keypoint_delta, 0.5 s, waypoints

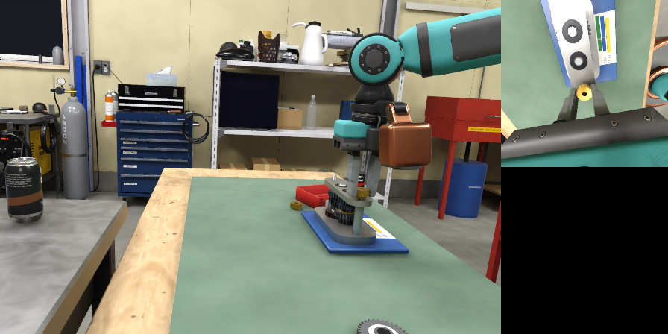R 210 172 673, 0 100 0, 99 0 16, 25. Camera 1098, 1 21 98, 100 -5 0

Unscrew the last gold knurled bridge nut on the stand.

R499501499514501462488501541
